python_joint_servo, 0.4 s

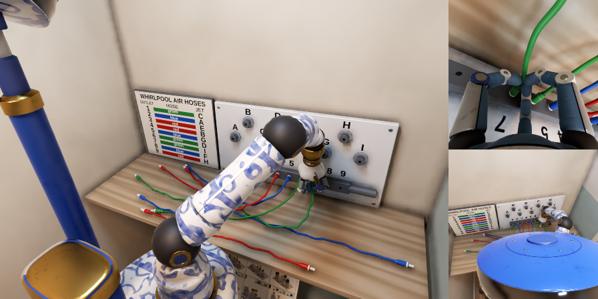R joints 44 49 40 87 -36 45 -86, 613 -164 947, 21 1 -98, -3 100 1, 2, tips 0 -11 131, 10 4 130, 0 6 129. Torso joints 582. Base. Camera -286 -366 1655, 73 46 -50, 49 -87 -7
arm.servo_j([0.773, 0.857, 0.698, 1.510, -0.622, 0.788, -1.497])
arm.gripper.move(0.002)
arm.move_thumb(0.000, -0.011, 0.131)
arm.move_index(0.010, 0.004, 0.130)
arm.move_middle(0.000, 0.006, 0.129)
torso.move(0.582)
base.move(0.000, 0.000, 0.000)

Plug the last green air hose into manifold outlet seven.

arm.servo_j([0.761, 0.871, 0.698, 1.484, -0.622, 0.803, -1.503])
arm.gripper.move(0.000)
arm.move_thumb(0.000, -0.011, 0.129)
arm.move_index(0.007, 0.004, 0.128)
arm.move_middle(-0.006, 0.004, 0.127)
